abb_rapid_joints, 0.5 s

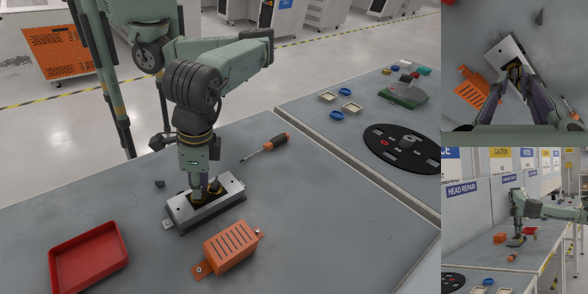R joints -37 102 81 99 76 97 63, 716 -116 88, -1 0 -100, -81 59 1, 24. Torso joints 604. Base. Camera 1000 -266 499, -60 44 -67, 56 83 4
MoveAbsJ [-37.5,102.0,81.0,98.8,76.4,97.2,62.8], vmax, fine, tool0;
g_MoveTo 24.2;
Set_torso [604.1];
Set_base [0.0,0.0,0.0];

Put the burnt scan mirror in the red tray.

g_MoveTo 0.2;
Set_base [0.1,0.0,0.0];
